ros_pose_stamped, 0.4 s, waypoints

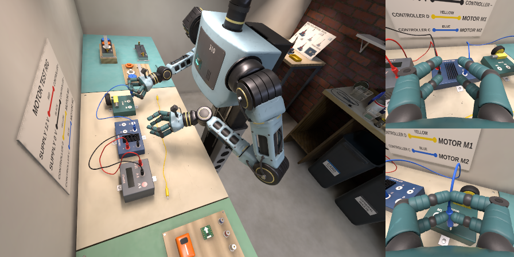R 378 -237 115, 91 30 -27, 33 -94 9, 0, tips 19 -5 109, 19 7 109, -19 9 106, -19 -9 107. L 317 43 155, 91 -26 -33, -24 -97 9, 25, tips 18 21 131, 19 -20 131, -19 -21 131, -19 21 131. Base. Camera 422 521 703, -36 -57 -74, -92 35 18
right_pose: {position: {x: 0.3783, y: -0.2365, z: 0.1154}, orientation: {x: -0.781, y: -0.161, z: -0.600, w: 0.067}}
right_gripper: {position: 0.0000}
right_thumb: {thumb_x: 0.0186, thumb_y: -0.0050, thumb_z: 0.1094}
right_index: {index_x: 0.0186, index_y: 0.0066, index_z: 0.1089}
right_middle: {middle_x: -0.0186, middle_y: 0.0087, middle_z: 0.1064}
right_ring: {ring_x: -0.0186, ring_y: -0.0094, ring_z: 0.1073}
left_pose: {position: {x: 0.3170, y: 0.0430, z: 0.1553}, orientation: {x: 0.811, y: -0.072, z: 0.570, w: 0.108}}
left_gripper: {position: 0.0246}
left_thumb: {thumb_x: 0.0183, thumb_y: 0.0205, thumb_z: 0.1314}
left_index: {index_x: 0.0186, index_y: -0.0203, index_z: 0.1309}
left_middle: {middle_x: -0.0186, middle_y: -0.0207, middle_z: 0.1310}
left_ring: {ring_x: -0.0186, ring_y: 0.0206, ring_z: 0.1313}
base: {forward: 0.0000, left: 0.0000, turn_left: 0.000}

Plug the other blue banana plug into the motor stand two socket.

right_pose: {position: {x: 0.3910, y: -0.2529, z: 0.1126}, orientation: {x: -0.684, y: -0.059, z: -0.721, w: 0.090}}
right_thumb: {thumb_x: 0.0186, thumb_y: 0.0110, thumb_z: 0.0932}
right_index: {index_x: 0.0186, index_y: -0.0153, index_z: 0.0844}
right_middle: {middle_x: -0.0186, middle_y: -0.0100, middle_z: 0.0874}
right_ring: {ring_x: -0.0186, ring_y: 0.0107, ring_z: 0.0866}
left_pose: {position: {x: 0.3173, y: 0.0429, z: 0.1554}, orientation: {x: 0.812, y: -0.072, z: 0.569, w: 0.110}}
left_gripper: {position: 0.0248}
left_thumb: {thumb_x: 0.0183, thumb_y: 0.0209, thumb_z: 0.1309}
left_middle: {middle_x: -0.0186, middle_y: -0.0206, middle_z: 0.1311}
left_ring: {ring_x: -0.0186, ring_y: 0.0207, ring_z: 0.1314}
base: {forward: 0.0002, left: 0.0001, turn_left: 0.000}
